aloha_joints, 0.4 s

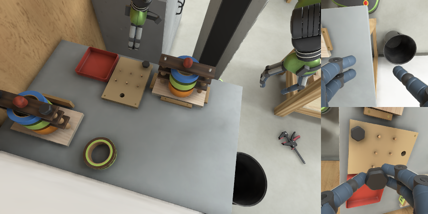R joints -7 -9 106 -19 -112 -29, 431 -214 976, 36 3 -93, 77 56 32, 23, tips 0 -19 144, 12 19 146, -12 22 146. L joints 7 -26 125 -37 -95 -89, 305 308 1010, 11 -3 -99, -18 98 -5, 57, tips 0 38 146, 12 -37 146, -12 -36 146. Torso joints 832. Base. Camera 820 149 1521, -38 -20 -91, -58 82 6
[0.118, -0.453, 2.177, -0.654, -1.656, -1.547, 0.45, 0.000, 0.038, 0.146, 0.012, -0.037, 0.146, -0.012, -0.036, 0.146, -0.120, -0.149, 1.855, -0.336, -1.958, -0.500, 0.18, 0.000, -0.019, 0.144, 0.012, 0.019, 0.146, -0.012, 0.022, 0.146, 0.832, 0.000, 0.000, 0.000]

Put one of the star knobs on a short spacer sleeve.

[0.118, -0.452, 2.176, -0.654, -1.656, -1.547, 0.45, 0.000, 0.038, 0.146, 0.012, -0.037, 0.146, -0.012, -0.036, 0.146, -0.261, -0.274, 2.092, 0.185, -1.898, 0.206, 0.06, 0.000, -0.001, 0.137, 0.012, 0.004, 0.141, -0.012, 0.006, 0.141, 0.832, 0.000, 0.000, 0.000]
